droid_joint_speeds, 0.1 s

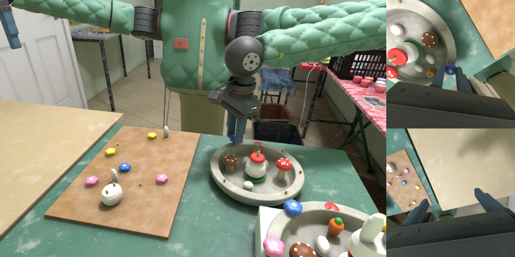R joints 114 52 -94 100 -73 101 -131, 755 -301 296, 0 0 -100, 0 -100 0, 110. L joints 110 57 -111 124 96 -81 15, 634 249 63, 0 0 -100, -76 -65 0, 26. Torso joints 486. Camera 1185 274 406, -83 -21 -51, -25 97 1

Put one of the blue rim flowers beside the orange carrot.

[0.00, 0.00, 0.00, 0.00, 0.00, 0.00, 0.00, 0.00, -0.01, -0.02, 0.01, 0.00, 0.00, 0.00, -0.03, 0.84, 0.000]
